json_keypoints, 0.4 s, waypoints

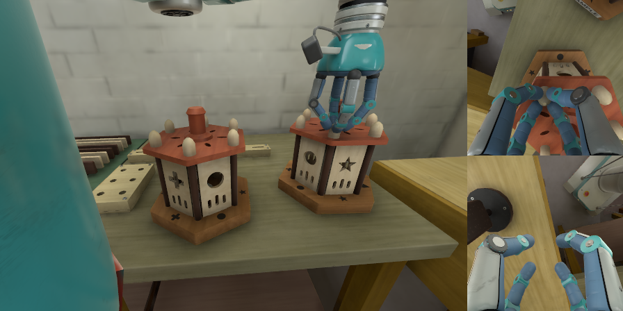R 421 -285 234, -1 -1 -100, 5 100 -1, 39, tips 0 -26 123, 26 0 123, 0 26 123, -26 0 123. L 478 204 171, 0 0 -100, -61 79 0, 12, tips 0 11 122, 12 0 123, 0 -14 123, -13 0 123. Base. Head 52 24. Camera 155 72 255, 56 72 -42, 78 -62 -2
{"right": {"points": [422.4, -283.8, 353.5, 419.4, -314.2, 233.8, 422.5, -255.2, 233.3], "thumb": [0.0, -26.1, 122.6], "index": [26.4, 0.0, 123.0], "middle": [0.0, 26.5, 122.7], "ring": [-26.0, 0.0, 122.6]}, "left": {"points": [477.6, 204.5, 290.9, 468.4, 217.1, 170.9, 487.9, 191.7, 171.0], "thumb": [0.0, 11.5, 122.3], "index": [12.4, 0.0, 122.7], "middle": [0.0, -13.9, 122.7], "ring": [-13.1, 0.0, 122.9]}, "base": [0.0, 0.0, 0.000], "head": [0.902, 0.422]}

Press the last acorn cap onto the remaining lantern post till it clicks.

{"right": {"points": [422.6, -283.4, 354.3, 419.5, -313.7, 234.6, 422.5, -254.8, 234.1], "thumb": [0.0, -26.2, 122.6], "index": [25.8, 0.0, 122.9], "middle": [0.0, 26.1, 122.7], "ring": [-26.1, 0.0, 122.6]}, "left": {"points": [477.9, 204.3, 330.9, 456.8, 232.3, 210.9, 499.5, 176.5, 211.0], "thumb": [0.0, 34.4, 123.2], "index": [34.9, 0.0, 122.6], "middle": [0.0, -35.4, 122.6], "ring": [-34.8, 0.0, 122.8]}, "base": [0.9, 0.0, 0.001]}
